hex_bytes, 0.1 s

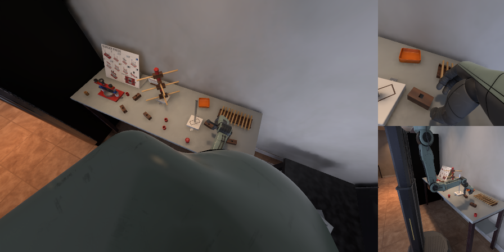R 203 863 464, -24 96 16, 59 1 81, 46, tips 19 24 149, 31 89 150, 8 88 150, -14 48 80. Base. Head 44 62. Camera 947, 0 88 47, 100 0 0

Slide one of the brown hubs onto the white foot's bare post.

80780985B8008008009A5800800800800800800800800800800800800800800800800800
